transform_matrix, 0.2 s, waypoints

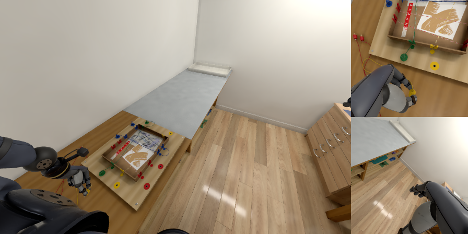R 460 -309 1279, 0 0 -100, 100 0 0, 96, tips 15 -12 123, 21 106 124, 4 106 125, -13 107 122, -28 104 102. L 172 437 898, -39 -45 -80, -64 -50 59, 4, tips 15 -33 124, 16 -59 126, 7 -45 63, -10 -42 56, -22 -41 51. Base. Head 20 40. Camera 130 29 1444, 72 26 -64, 34 -94 0
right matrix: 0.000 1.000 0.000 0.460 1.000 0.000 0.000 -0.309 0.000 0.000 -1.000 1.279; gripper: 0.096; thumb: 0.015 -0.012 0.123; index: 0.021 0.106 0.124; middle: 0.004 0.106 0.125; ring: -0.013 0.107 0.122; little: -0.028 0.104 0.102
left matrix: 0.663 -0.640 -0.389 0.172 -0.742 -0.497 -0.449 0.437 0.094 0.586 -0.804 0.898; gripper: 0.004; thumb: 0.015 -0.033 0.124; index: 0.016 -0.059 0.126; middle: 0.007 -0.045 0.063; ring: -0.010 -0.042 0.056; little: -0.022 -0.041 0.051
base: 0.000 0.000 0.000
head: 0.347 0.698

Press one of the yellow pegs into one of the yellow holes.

left matrix: 0.614 -0.740 -0.276 0.180 -0.762 -0.463 -0.453 0.430 0.207 0.488 -0.848 0.898; gripper: 0.000; thumb: 0.016 -0.042 0.121; index: 0.017 -0.050 0.124; ring: -0.011 -0.042 0.056; little: -0.021 -0.041 0.051
